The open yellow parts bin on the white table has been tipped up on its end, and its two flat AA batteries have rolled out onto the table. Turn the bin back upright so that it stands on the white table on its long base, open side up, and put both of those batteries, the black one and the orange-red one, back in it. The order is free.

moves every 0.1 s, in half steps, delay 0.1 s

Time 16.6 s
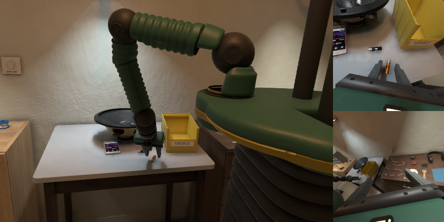C517 R679515516440554560576516563110e662434449 L491624507512581558598499480042e468494446

L501514504
L503512503
hold
hold
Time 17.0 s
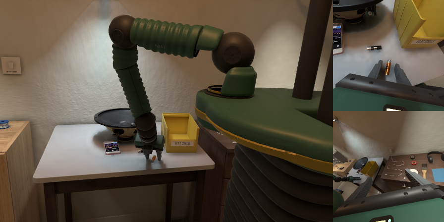C517 R679515516440554560576516563110e662434449 L491627509512581558598500480042e468498449

hold
L501496498500502500460
L501496498500502500460
L501498498500500500468
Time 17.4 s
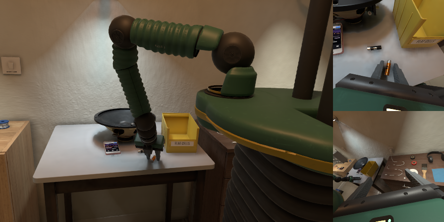C517 R679515516440554560576516563110e662434449 L491627509512581558598500480025e468498449

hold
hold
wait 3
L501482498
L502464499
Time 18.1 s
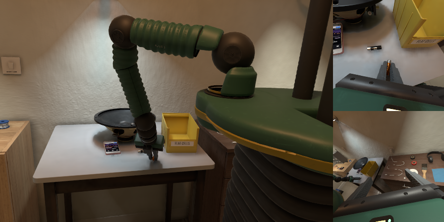C517 R679515516440553560576516563110e662434449 L491627509512581558598500480013e468498449

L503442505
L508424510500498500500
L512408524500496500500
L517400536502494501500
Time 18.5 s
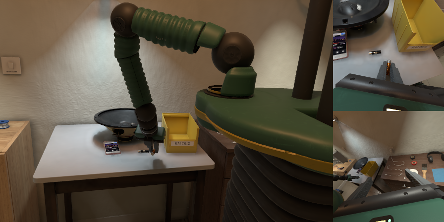C517 R679515516440554560576516563110e662434449 L491617510512581557598500481014e470487449

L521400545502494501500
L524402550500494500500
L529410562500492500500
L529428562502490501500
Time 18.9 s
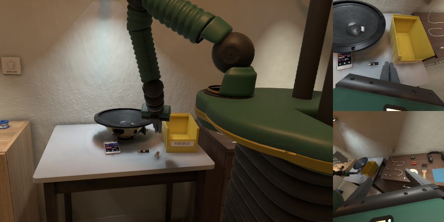C517 R679515516440554560576516563110e662434449 L495597519508581558599500485000e480468452

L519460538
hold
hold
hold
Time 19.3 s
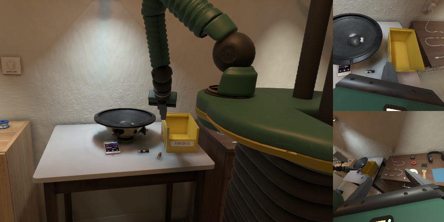C517 R679516516440553559576516563110e662434449 L499587527505581558599501490000e489460457

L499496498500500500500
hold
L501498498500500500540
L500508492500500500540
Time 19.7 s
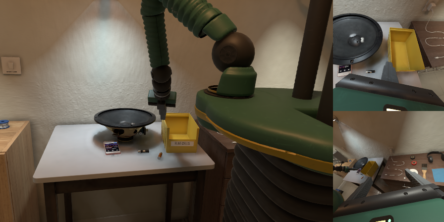C517 R679515516440553560576516563110e662434449 L499587527506581559599500490000e489460457

L496520482500502500540
L495540465500502500527
L491560450502504499500
L489574439502506499500
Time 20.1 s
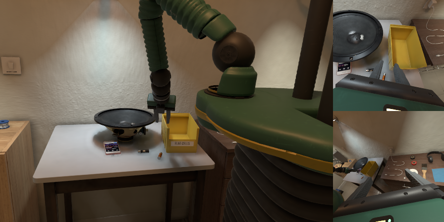C517 R679515516440553559576516563110e662434449 L498592524506581558599500489042e486464457

L486582436
L492580454500504500500
L497574481
L500556500
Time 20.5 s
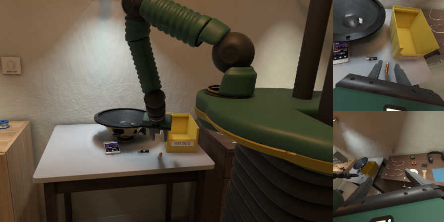C517 R679515516440553560576516563110e662434449 L496609513509580559599500485042e475479455

L503534505
L501514502
L500502500
hold
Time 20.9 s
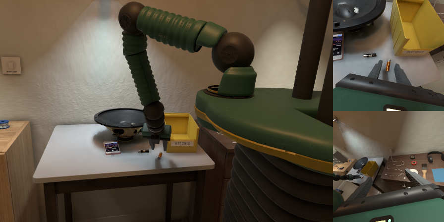C517 R679515516440554559576516563110e662434449 L496618513509580559599500485042e474488457

hold
hold
hold
L503504503500496500500
L504512507500492500500
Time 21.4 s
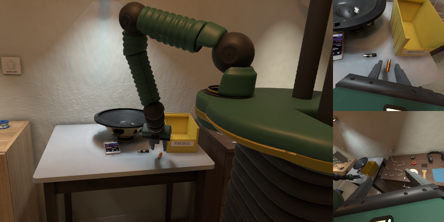C517 R679515516440554560576516563110e662434449 L496618513509580559599500485042e474488458

L504522509500490500500
L503526511500490500500
L504526509
L502522507501496502500
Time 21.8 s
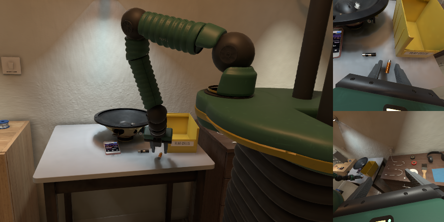C517 R679515516440554560576516563110e662434449 L497622515506580559600499491042e475493462

L501516504
L499512504
hold
hold
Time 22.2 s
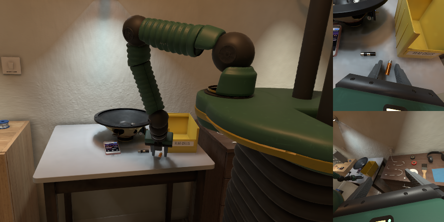C517 R679515516440554560576516563110e662434449 L497627517504580560600500493042e475497465

hold
L501498498500500500460
L501498498500500500460
L500498500500500500461
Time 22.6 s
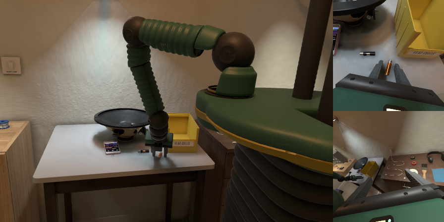C517 R679515516440553560576516563110e662434449 L497627517504580560600500493032e475497465

hold
L502496499
hold
hold
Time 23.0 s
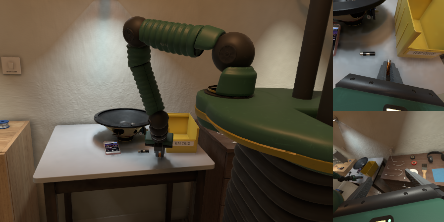C517 R679515516440553560576516563110e662434449 L497627517504580559600500493013e476497465

hold
L501482498
L500464500e499472487
L500442500e502444484
L501424502
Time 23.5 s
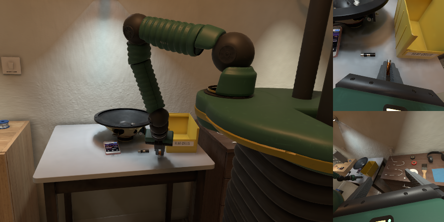C517 R679515516440554560576516563110e662434449 L497624517504580559600500493013e476494464

L504404509
L507394514501498498500
L506388516
L508388517
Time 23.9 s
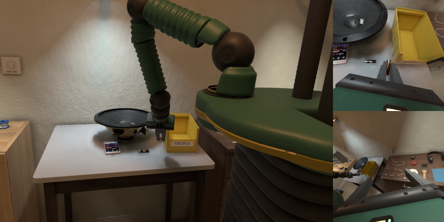C517 R679515516440553560576516563110e662434449 L498606519503580559600500494013e480476461

L508388517500498500500
L508386517
L507386519
L507388519
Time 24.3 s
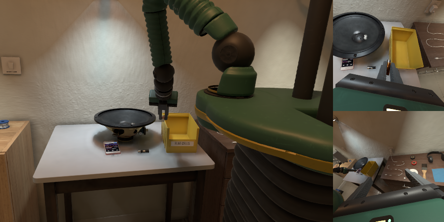C517 R679515516440553560576516563110e662434449 L499583523502581559600500496013e492455453

L507388520502498499500
L508388525
L510390532500496500500
L512394539500496500500
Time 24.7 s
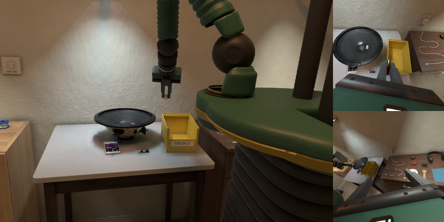C517 R679515516440553560576516563110e662434449 L501559527502580559600500497013e503442440

L519402553501496498500
L522414566502494499500
L528446580502492499500
L532484589502492499500
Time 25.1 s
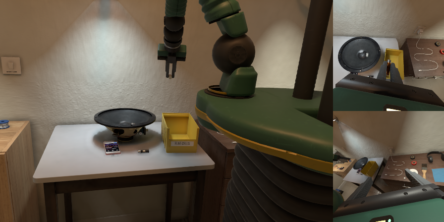C517 R679515516440553560576516563110e662434449 L505540537499581559600500501013e511437436

L531524585502492501500
L526554571502492501500
L522574558502492501500
L517590544
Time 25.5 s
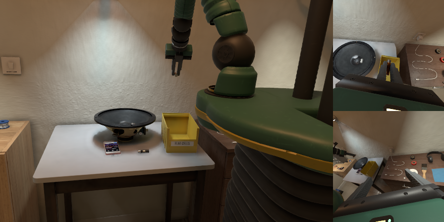C517 R679516516440554560576516563110e662434449 L511543555497581559600499506013e517439453

L513600535501496502500
L509606527501496502500
L508606525502496501500
L506608522500496500500
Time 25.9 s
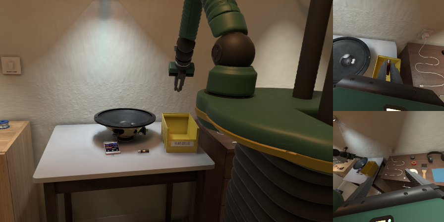C517 R679515516440554560576516563110e662434449 L515564563495581559600500509013e526448474

L505600520
L504588518
L503566511502498501500
L501544504
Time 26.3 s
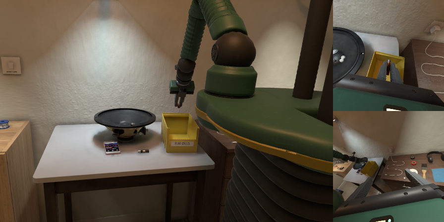C517 R679516516440554560576516563110e662434449 L517585569494581559599499511013e531463489

L500522500
hold
hold
L498512499
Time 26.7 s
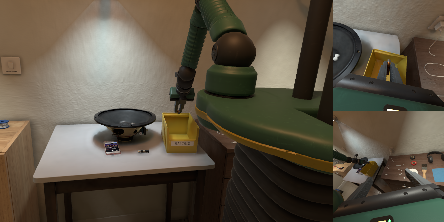C517 R679516516440553560576516563110e662434449 L517591570493580559599500512013e533468492

L497530503
L497560512
L496582515499498502500
L495594517
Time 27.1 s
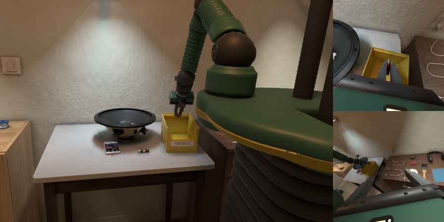C517 R679515516440553560576516563110e662434449 L517598571493581559599500512013e533474495

L496592515
L496580514e503582521
L497564510e506572516
L498546508e502552509
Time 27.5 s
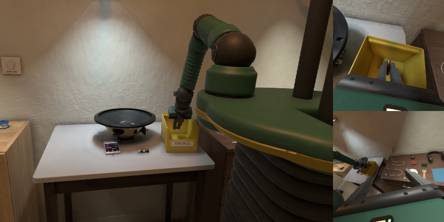C517 R679516516440553559576516563110e662434449 L516617575492581558599500513013e534492502

L497530503e498538506
L498518501e497526503
L498514499500500500515e501520502
L498506499
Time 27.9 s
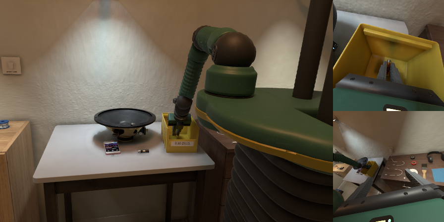C517 R679516516440553560576516563110e662434449 L516625576492581559599501513013e534500503

hold
hold
hold
hold
L499482496
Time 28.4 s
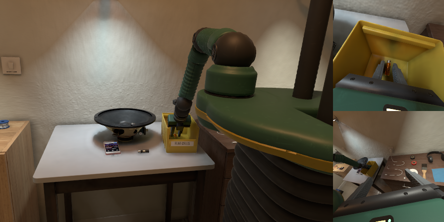C517 R679516516440553560576516563110e662434449 L516626577492581559599501513028e534501503

L500464492
L502436486502502499500
L503412482
L502396478
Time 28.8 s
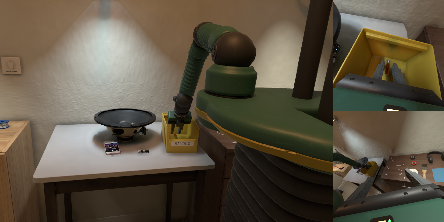C517 R679516516440553559576516563110e662434449 L516620575493580559599500512028e534494502

L501392473500500500540
L488402460500500500540
L471420445501498498540
L451454427501496498536
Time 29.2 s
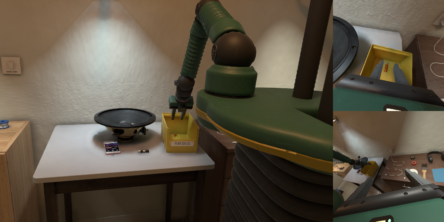C517 R679516516440553559576516563110e662434449 L516599570493580560599500512042e534474496

L435482416500496500500
L429496411500496500500
L429500409502494501500
L431504409502494501500
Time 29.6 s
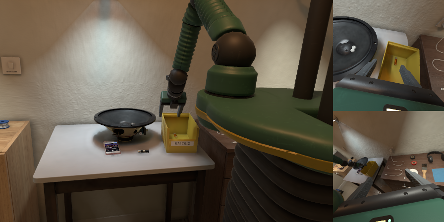C517 R679515516440553559576516563110e662434449 L504593553491580560599500515078e526465489

L433510412e452504485
L434524414501496498500e448520492
L439540417501494498500e446538500
L444558429502494501500
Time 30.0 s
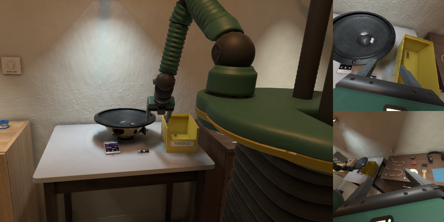C517 R679515516440553559576516563110e662434449 L490596535489579560598500518078e516466486

L451572441
L464576464
L477570486500498500500
L490552499
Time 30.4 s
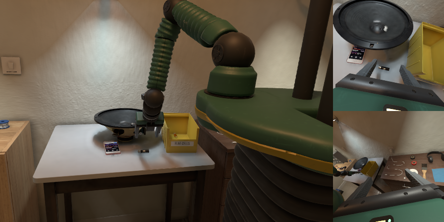C517 R679515516440553559576516563110e662434449 L480610523488578561598500521078e505480488

L497530503
L499512504
hold
hold
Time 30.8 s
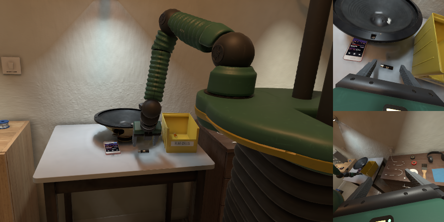C517 R679515516440554559576516563110e662434449 L479618524487579561598499521078e503488490

hold
L498510499
L497524503
L497532505
